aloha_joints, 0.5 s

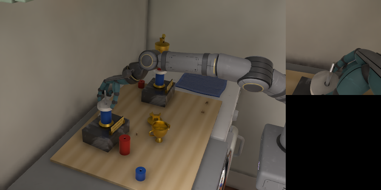R joints -36 56 -47 54 55 39 20, 707 193 161, 16 47 -87, 94 -34 0, 36, tips 13 4 105, 13 68 105, 6 36 62. Torso joints 535. Base. Camera 279 936 702, 31 -80 -52, -92 -38 4
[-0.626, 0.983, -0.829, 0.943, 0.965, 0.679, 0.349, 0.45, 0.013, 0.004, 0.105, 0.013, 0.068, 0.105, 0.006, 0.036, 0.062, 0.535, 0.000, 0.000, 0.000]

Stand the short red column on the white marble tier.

[-0.522, 0.974, -0.823, 0.710, 0.927, 0.871, 0.377, 0.36, 0.013, 0.011, 0.104, 0.013, 0.066, 0.105, 0.005, 0.036, 0.062, 0.535, 0.000, 0.000, 0.000]
